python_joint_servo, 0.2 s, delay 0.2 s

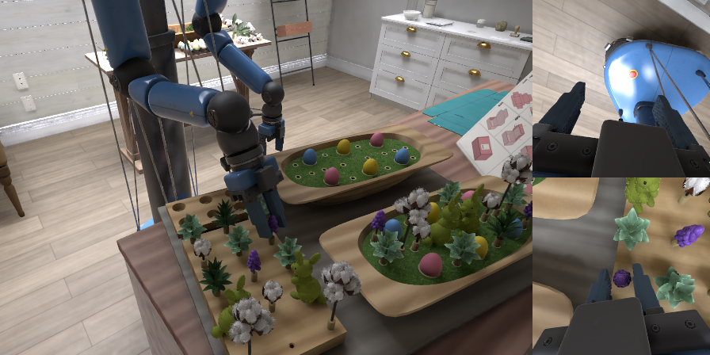R joints 8 1 100 0 -70 0, 546 -280 883, 49 -7 -87, -14 -99 0, 32. L joints 2 -29 92 0 -62 -2, 197 220 682, 0 0 -100, 0 -100 0, 94. Torso joints 755. Base. Camera 826 -700 1339, -47 68 -57, 81 59 2
right.servo_j([0.135, 0.010, 1.738, -0.003, -1.227, 0.000])
right.gripper.move(0.032)
left.servo_j([0.039, -0.514, 1.601, 0.000, -1.089, -0.039])
left.gripper.move(0.094)
torso.move(0.755)
base.move(0.000, 0.000, 0.000)

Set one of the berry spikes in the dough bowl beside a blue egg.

right.servo_j([0.135, 0.011, 1.739, -0.003, -1.230, 0.000])
right.gripper.move(0.024)
